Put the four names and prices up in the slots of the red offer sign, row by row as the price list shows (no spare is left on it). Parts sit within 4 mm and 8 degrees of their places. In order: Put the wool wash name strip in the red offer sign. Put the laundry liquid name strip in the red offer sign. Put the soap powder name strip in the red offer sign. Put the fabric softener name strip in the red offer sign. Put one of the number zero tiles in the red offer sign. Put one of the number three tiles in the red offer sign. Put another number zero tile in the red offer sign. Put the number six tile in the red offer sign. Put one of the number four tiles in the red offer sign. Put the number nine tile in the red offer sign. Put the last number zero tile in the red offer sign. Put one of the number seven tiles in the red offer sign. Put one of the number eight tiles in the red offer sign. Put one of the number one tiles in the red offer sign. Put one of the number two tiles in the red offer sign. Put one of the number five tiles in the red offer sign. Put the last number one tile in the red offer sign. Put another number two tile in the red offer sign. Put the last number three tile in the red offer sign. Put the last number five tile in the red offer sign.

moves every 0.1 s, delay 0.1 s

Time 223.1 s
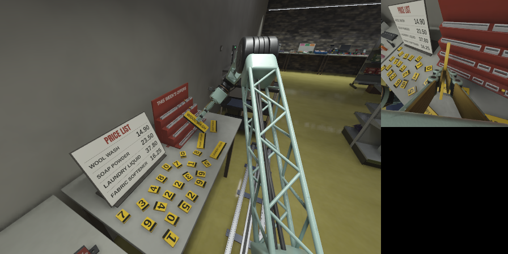C530 R513618482439575474499532595008e555509395 E477532

R460479503517472490500
R461480507517472490500
R459478510518472490500
R457478513518472491500
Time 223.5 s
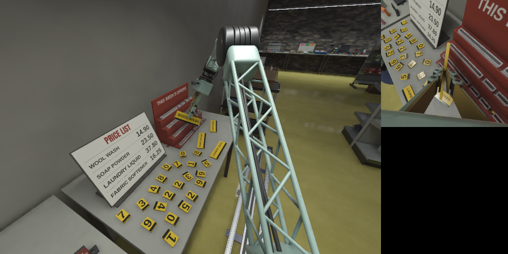C530 R497610483462589474464511593008e535502391 E477532

R454476517517472491500
R453475521517473491500
R453476522517475491500
R457479522515477492500
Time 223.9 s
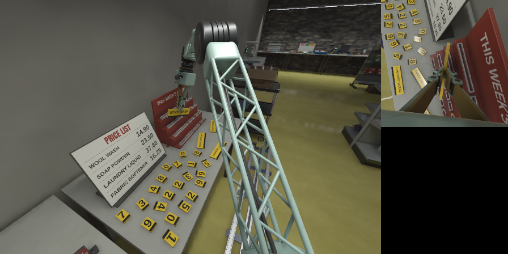C530 R479600489483598486430498571008e517500387 E477532

R464486519512482495500
R473494515509488497500
R485500508506493498500
R492505504504497500500
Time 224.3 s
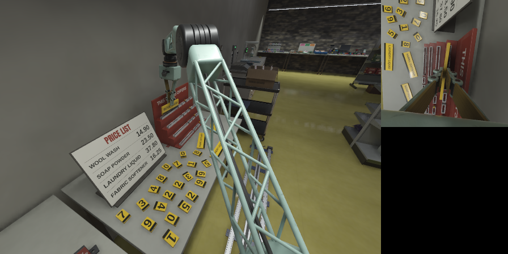C530 R464594497495600500413496549008e503502385 E477532

R498507502
R501504501501500501500
hold
hold
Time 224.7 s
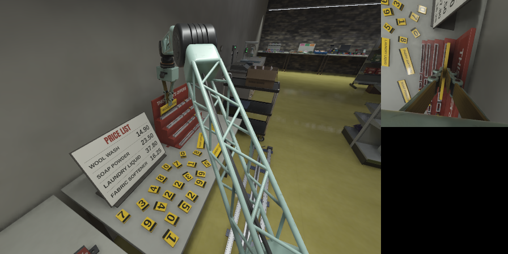C530 R462596498495600503411495546008e502501384 E477532

R500500499
hold
hold
R501500500
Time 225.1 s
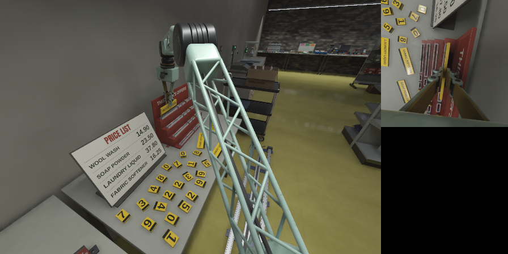C530 R462596498495600503411494546008e502501384 E477532

R501502500
R500504500
R500506499
R500508499
